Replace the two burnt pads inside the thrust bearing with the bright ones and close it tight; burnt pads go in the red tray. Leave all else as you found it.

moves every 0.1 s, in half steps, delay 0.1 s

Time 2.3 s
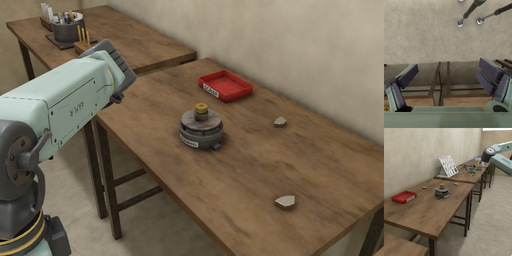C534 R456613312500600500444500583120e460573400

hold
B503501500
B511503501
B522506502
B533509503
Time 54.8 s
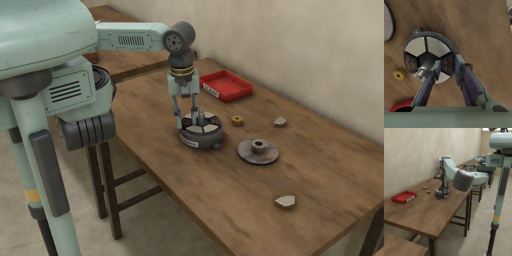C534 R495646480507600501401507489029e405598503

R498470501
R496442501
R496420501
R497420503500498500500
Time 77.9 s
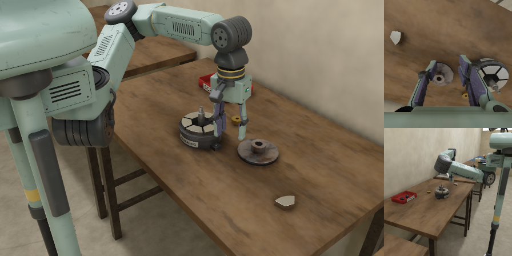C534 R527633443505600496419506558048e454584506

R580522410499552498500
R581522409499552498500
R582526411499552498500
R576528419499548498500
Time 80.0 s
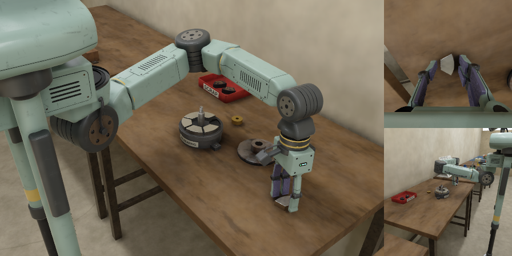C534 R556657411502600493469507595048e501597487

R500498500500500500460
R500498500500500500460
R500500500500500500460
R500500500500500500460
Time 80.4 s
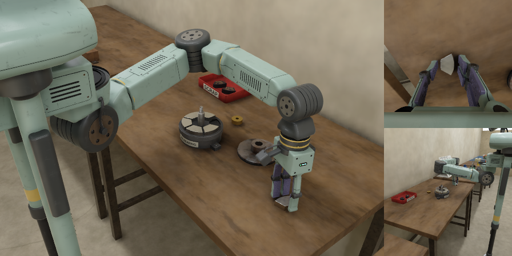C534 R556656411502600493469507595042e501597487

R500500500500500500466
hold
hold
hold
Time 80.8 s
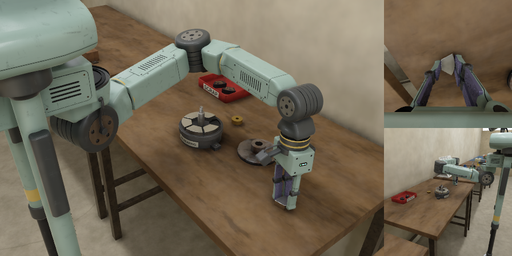C534 R556656411502600493469507595029e501597487

hold
hold
R500486500
R500472500
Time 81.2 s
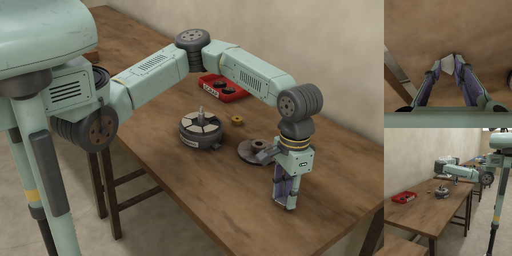C534 R556656411502600493469507595029e501597487

R499460502500498500500
R497454505500492500500
R491458517500466500500
R481464535500438500500
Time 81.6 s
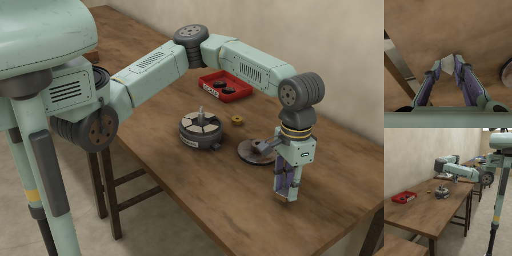C534 R556649411503600493467507594029e500593487

R474472547500418500500
R470476553498406501500
R470480555498398501500
R468482555500396500500e445482527
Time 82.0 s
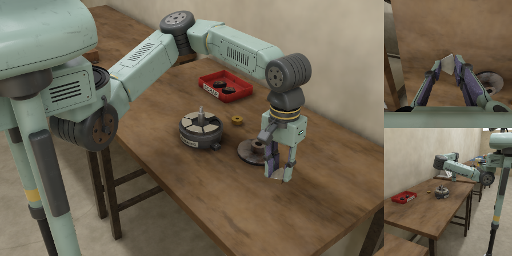C534 R551643420506600496422507562029e490586493

R469482557501396502500e451488523
R471484557501396502500e454496522
R470484555500398500500e456496519
R470484555500398500500e450484515
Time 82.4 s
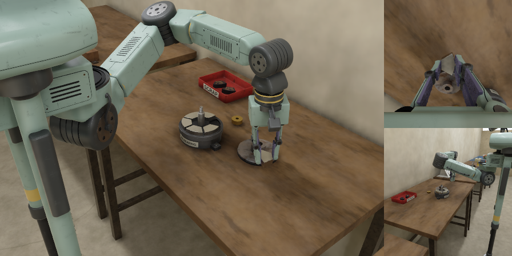C534 R544639432507600501401507490029e479582498

R471482557500394500500e452488514
R471482557501394502500e456496515
R470486555499398502500
R470484555500398500500e453488510
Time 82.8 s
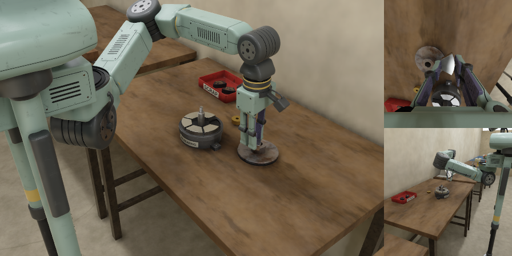C534 R538635444505600505435507424029e469581502

R470482555500398500500e455496509
R471484557500396500500e450488507
R472484559501396502500e450478500
R471482557501396502500e456494505
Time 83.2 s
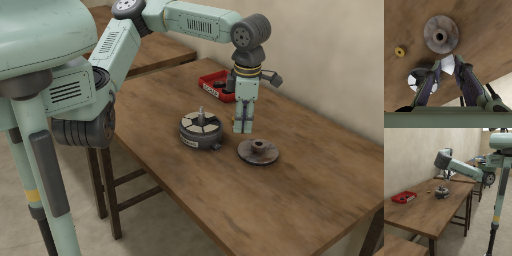C534 R532632456500600506504506400029e458579503

R471484557500396500500e453494504
R471486557500398500500e447480497
R471484557500398500500e452496502
R471486557500398500500e454502501
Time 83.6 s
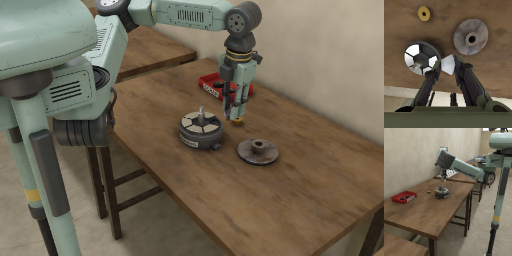C534 R526629468495600504572506431029e447576504

R471494557501402502500e453490495
R471500550501410502500e457494496
R479510533500436500500e473522508
R487526519500464500500e484528511
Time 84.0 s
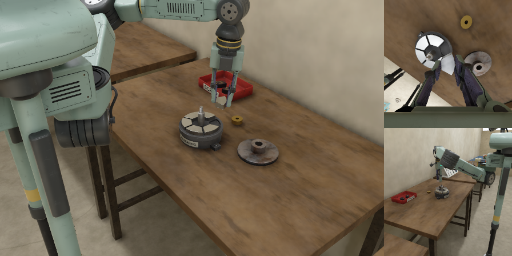C534 R520627480493600500600507495029e437575504

R492548509e490526509
R494560502e492524509
R493554498500500500500e494524508
R496536499
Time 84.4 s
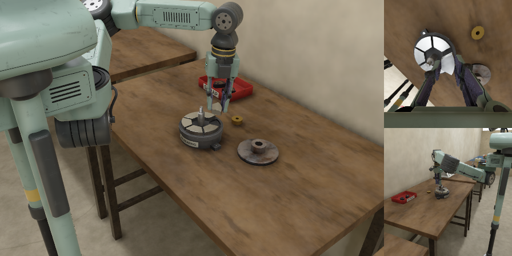C534 R517637482493600499599507511029e434582506

R498518499
hold
R500498500
hold
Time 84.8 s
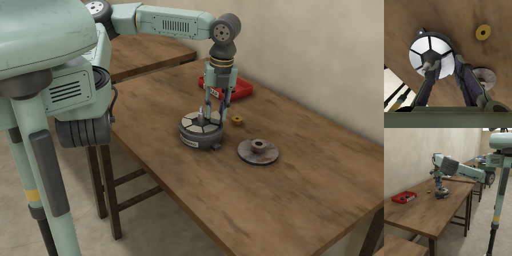C534 R517642482493600499599507512029e434584507

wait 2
R500506500
R500514500
R500518500
R500516500
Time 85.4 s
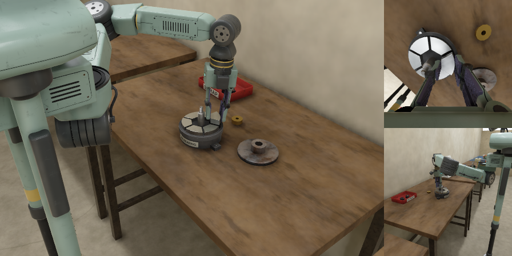C534 R517643482493600499599507511029e434584507

R500516500
R500512500
R500508500
hold
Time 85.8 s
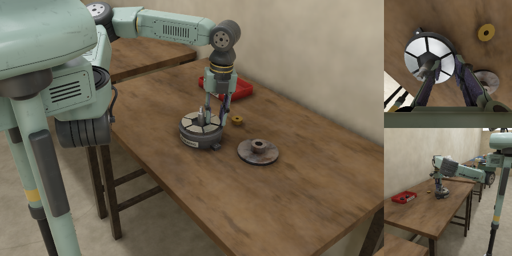C534 R517646482493600499599507511029e434586507

hold
R500502500500500500510
R500502500500500500505
hold
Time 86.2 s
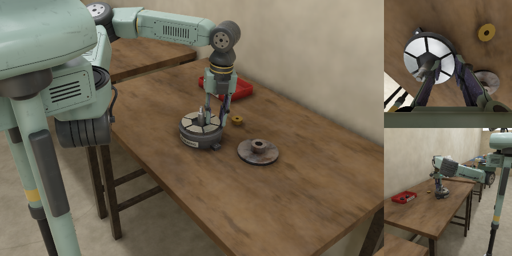C534 R517647482493600499599507511031e434586507

hold
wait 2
R500488500
R502472499
R504446501
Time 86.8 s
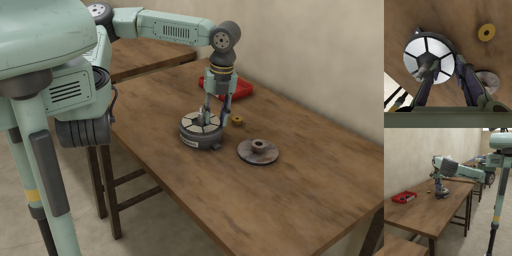C534 R517646482493600499599507511034e434585507

R504430501
R506432498500502500500
R511452495500506500528
R526474484501524498500
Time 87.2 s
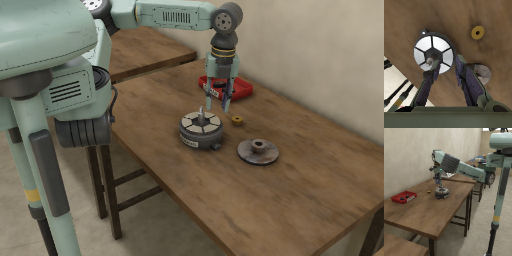C534 R518633482493600499599507511034e435580505

R543498470501542498500
R564520454499562496500e576528511
R577536444499576496500e591542511
R582546438498584494500
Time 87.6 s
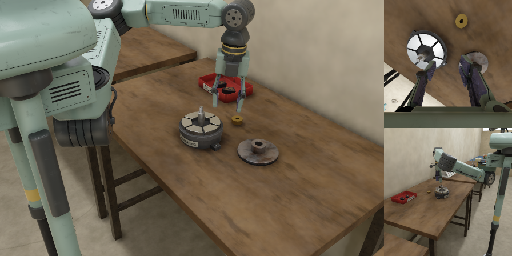C534 R526632476495600501598505482058e445581506

R580550439498582494500
R567544451496568495500
R550540464496550495500
R528530481499528496500
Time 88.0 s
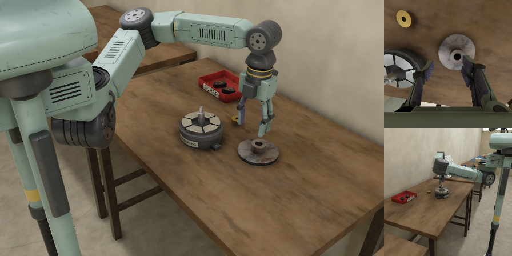C534 R543641464498600501573502431062e464590506

R512524492499512498500
R503512497
hold
hold
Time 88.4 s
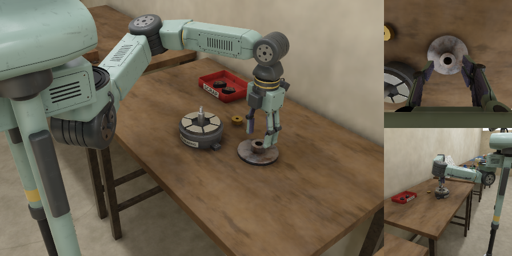C534 R547646461500600500563500422062e468593505

hold
R501510502
R501520502
R501528502
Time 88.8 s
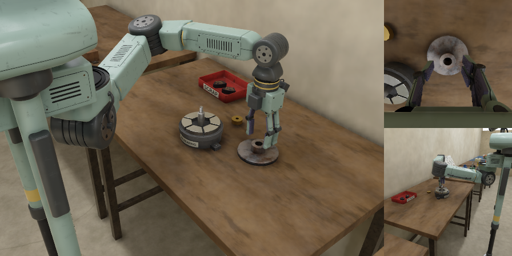C534 R547648461500600500563500422062e468593505

R500530500
R500528500
R500522500
hold
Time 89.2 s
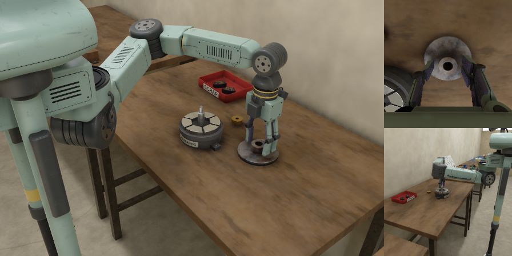C534 R547654461500600500563500422062e468596506

R500504500
hold
R500500500500500500460
R500500500500500500460
R500500500500500500460
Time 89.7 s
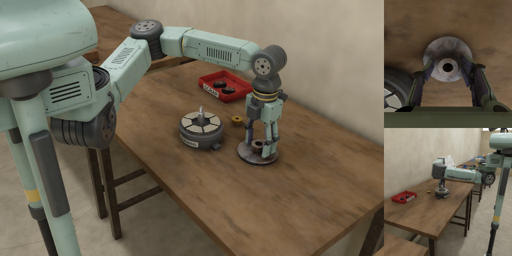C534 R547655461500600500563500422060e468597506

R500500500500500500460
R500500500500500500460
R500500500500500500460
R500500500500500500490
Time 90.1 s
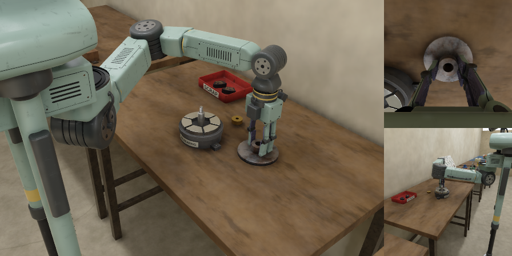C534 R547655461500600500563500422041e468597506

R500500500500500500490
R500500500500500500490
hold
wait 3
R500488500
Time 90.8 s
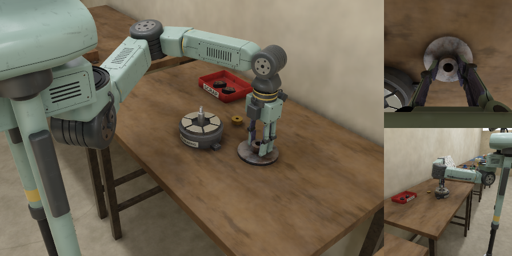C534 R547655461500600500563500422040e468597506

R500472500
R501444502
R500422500
R498410501e500464492
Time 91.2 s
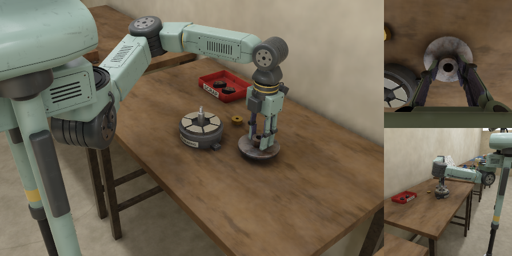C534 R547648462500600500563500422040e468594506

R492410502
R476420511
R458434521
R434448532
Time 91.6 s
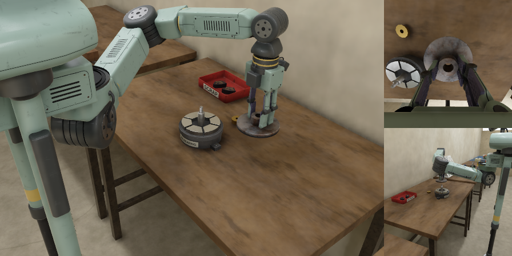C534 R543631463500600500563500422040e466587504

R420462539
R411472543
R408480542e392486503
R409486544e388484496
